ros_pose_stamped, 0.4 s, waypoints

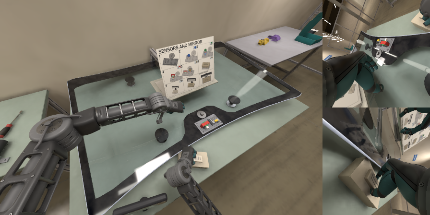R 388 -163 906, 0 -60 -80, 100 0 0, 18, tips 15 23 124, 15 70 125, 6 43 66, -10 41 58. L 624 -44 1018, 42 7 -90, -18 98 -1, 51, tips 15 -14 124, 21 -79 125, 4 -80 126, -13 -80 122. Base. Camera 234 6 1569, 60 5 -80, 8 -100 0
right_pose: {position: {x: 0.3880, y: -0.1630, z: 0.9060}, orientation: {x: 0.670, y: 0.670, z: -0.225, w: 0.226}}
right_gripper: {position: 0.0184}
right_thumb: {thumb_x: 0.0149, thumb_y: 0.0233, thumb_z: 0.1243}
right_index: {index_x: 0.0155, index_y: 0.0702, index_z: 0.1253}
right_middle: {middle_x: 0.0061, middle_y: 0.0432, middle_z: 0.0662}
right_ring: {ring_x: -0.0099, ring_y: 0.0407, ring_z: 0.0583}
left_pose: {position: {x: 0.6240, y: -0.0444, z: 1.0183}, orientation: {x: -0.089, y: 0.972, z: 0.015, w: 0.219}}
left_gripper: {position: 0.0507}
left_thumb: {thumb_x: 0.0149, thumb_y: -0.0138, thumb_z: 0.1238}
left_index: {index_x: 0.0210, index_y: -0.0792, index_z: 0.1253}
left_middle: {middle_x: 0.0041, middle_y: -0.0799, middle_z: 0.1256}
left_ring: {ring_x: -0.0130, ring_y: -0.0799, ring_z: 0.1217}
base: {forward: 0.0000, left: 0.0000, turn_left: 0.000}

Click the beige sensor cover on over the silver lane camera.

right_pose: {position: {x: 0.3713, y: -0.1745, z: 0.9511}, orientation: {x: 0.669, y: 0.671, z: -0.225, w: 0.227}}
right_gripper: {position: 0.0038}
right_thumb: {thumb_x: 0.0154, thumb_y: 0.0302, thumb_z: 0.1232}
right_index: {index_x: 0.0155, index_y: 0.0621, index_z: 0.1234}
right_middle: {middle_x: 0.0061, middle_y: 0.0442, middle_z: 0.0641}
right_ring: {ring_x: -0.0098, ring_y: 0.0414, ring_z: 0.0578}
left_pose: {position: {x: 0.6231, y: -0.0451, z: 1.0179}, orientation: {x: -0.089, y: 0.972, z: 0.015, w: 0.218}}
left_gripper: {position: 0.0503}
left_thumb: {thumb_x: 0.0149, thumb_y: -0.0139, thumb_z: 0.1238}
base: {forward: 0.0001, left: -0.0001, turn_left: 0.000}
